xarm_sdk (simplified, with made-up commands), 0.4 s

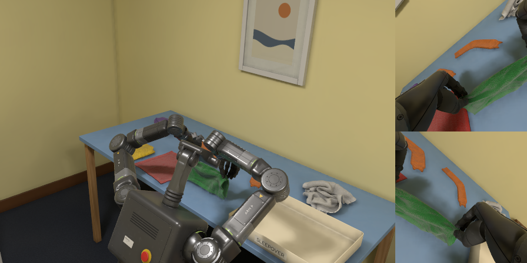R 524 47 904, 0 0 -100, 100 0 0, 0, tips 17 33 124, 22 49 125, 5 47 125, -12 47 122, -27 49 110. L 525 249 904, 0 0 -100, -100 0 0, 1, tips 17 -35 125, 23 -52 126, 6 -50 126, -12 -47 122, -28 -49 109. Base. Camera -591 -853 1721, 66 64 -40, 71 -71 3
right.set_servo_cartesian([524.4, 46.9, 904.4, -179.8, 0.1, 90.0])
right.set_gripper_position(0)
right.move_thumb(17.2, 33.4, 124.1)
right.move_index(21.8, 48.8, 125.2)
right.move_middle(5.1, 47.2, 125.0)
right.move_ring(-12.4, 47.2, 122.0)
right.move_little(-27.2, 49.3, 109.5)
left.set_servo_cartesian([525.2, 248.9, 904.2, 179.9, -0.2, -90.0])
left.set_gripper_position(13)
left.move_thumb(16.7, -34.5, 124.9)
left.move_index(22.5, -51.8, 126.1)
left.move_middle(5.6, -50.2, 126.1)
left.move_ring(-12.4, -46.8, 121.9)
left.move_little(-28.0, -48.7, 109.2)
base.move(0.0, 0.0, 0.0)

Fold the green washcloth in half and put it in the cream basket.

right.set_servo_cartesian([525.0, 46.6, 936.1, -179.8, 0.2, 90.0])
right.move_thumb(19.0, 64.7, 110.4)
right.move_index(18.4, 30.5, 116.2)
right.move_middle(4.9, 39.4, 120.5)
right.move_ring(-12.4, 48.1, 122.0)
right.move_little(-27.1, 49.3, 109.5)
left.set_servo_cartesian([525.7, 248.7, 935.5, 179.8, -0.2, -89.9])
left.set_gripper_position(0)
left.move_thumb(18.6, -67.5, 109.5)
left.move_index(18.4, -30.5, 115.7)
left.move_middle(5.0, -40.4, 120.9)
left.move_ring(-12.4, -47.5, 121.9)
left.move_little(-27.9, -49.4, 109.2)
base.move(0.0, -0.1, 0.0)
